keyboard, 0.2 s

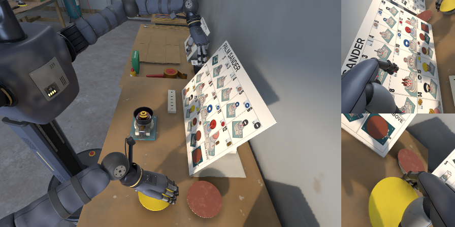R -12 619 237, 3 100 0, 100 -3 -3, 96, tips 16 -22 118, 21 114 119, 4 112 122, -12 110 121, -28 106 101. L 139 382 779, 0 100 0, -47 0 88, 96, tips 15 12 123, 24 -105 124, 7 -107 125, -10 -40 66, -21 -39 59. Base. Camera 656, 4 70 71, 100 -6 0

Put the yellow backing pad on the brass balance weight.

R> r5 thumb 0 2 0 index 0 -1 0 middle 0 -3 1 ring 0 -1 0
